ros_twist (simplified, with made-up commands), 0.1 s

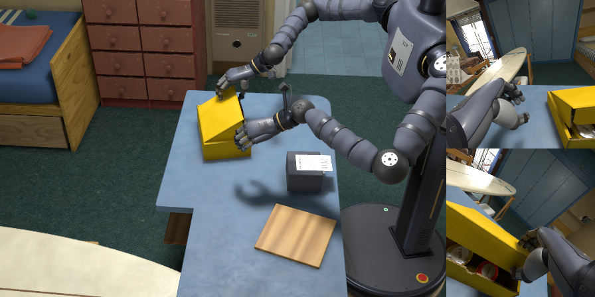R 634 -198 128, 30 -1 -95, 95 -1 30, 51, tips 15 14 124, 21 80 125, 4 81 125, -12 78 122, -27 80 109. L 630 89 161, 32 -42 -85, -94 -25 -23, 24, tips 15 -27 125, 21 -66 125, 4 -66 125, -13 -67 122, -27 -69 109. Base. Camera 879 1428 1236, -10 -77 -63, -99 15 -2

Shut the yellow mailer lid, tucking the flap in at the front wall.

right_twist: {linear: {x: -0.030, y: 0.003, z: -0.054}, angular: {x: 0.03, y: -0.43, z: 0.08}}
right_gripper: {position: 0.054}
right_thumb: {thumb_x: 0.000, thumb_y: 0.000, thumb_z: 0.000}
right_index: {index_x: 0.000, index_y: 0.000, index_z: 0.000}
right_middle: {middle_x: 0.000, middle_y: 0.000, middle_z: 0.000}
right_ring: {ring_x: 0.000, ring_y: 0.000, ring_z: 0.000}
right_little: {little_x: 0.000, little_y: 0.000, little_z: 0.000}
left_twist: {linear: {x: 0.015, y: 0.048, z: 0.013}, angular: {x: 0.27, y: -0.28, z: -0.40}}
left_gripper: {position: 0.025}
left_thumb: {thumb_x: 0.000, thumb_y: 0.000, thumb_z: 0.000}
left_index: {index_x: 0.000, index_y: 0.000, index_z: 0.000}
left_middle: {middle_x: 0.000, middle_y: 0.000, middle_z: 0.000}
left_ring: {ring_x: 0.000, ring_y: 0.000, ring_z: 0.000}
left_little: {little_x: 0.000, little_y: 0.000, little_z: 0.000}
cmd_vel: {linear: {x: 0.000, y: 0.000}, angular: {z: 0.00}}
